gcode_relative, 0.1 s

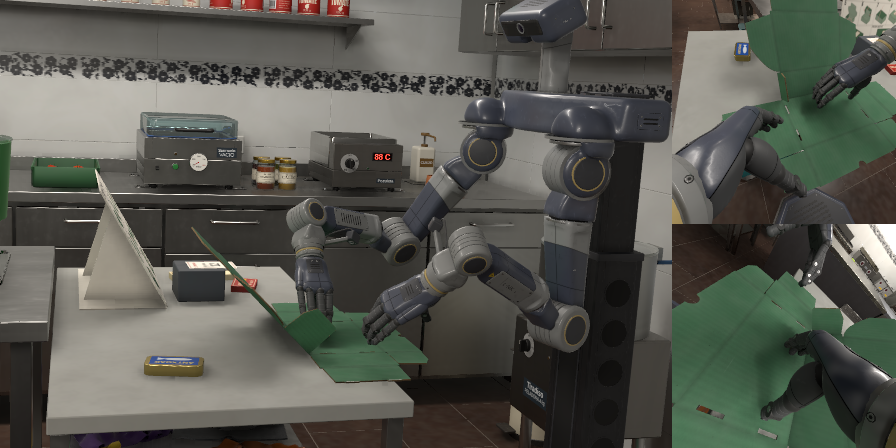R 494 -69 21, 2 -2 -100, 2 100 -2, 96, tips 16 -11 123, 21 105 124, 5 99 126, -13 107 122, -28 104 102. L 395 142 78, -19 -62 -76, -98 7 19, 96, tips 15 12 123, 21 -106 124, 4 -107 125, -13 -107 122, -28 -104 102. Base. Camera 1003 1803 544, -27 -95 -16, -96 27 5

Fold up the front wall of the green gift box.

T1 G91 G1 X2.4 Y-0.3 Z-4.5
T2 G91 G1 X-12.0 Y7.0 Z-2.6 A-4.8 B2.8 C2.8 S96.0
